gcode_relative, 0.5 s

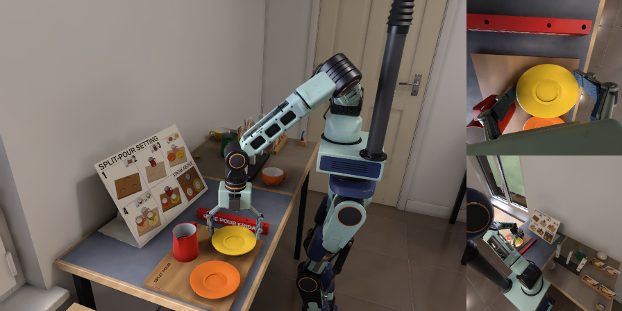R 308 458 49, 1 -1 -100, -97 -26 -1, 131. Base. Camera 38 1292 734, 29 -86 -42, -95 -32 1

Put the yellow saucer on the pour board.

G91 G1 X-4.6 Y1.2 Z-19.7 A0.0 B0.0 C0.0 S110.0
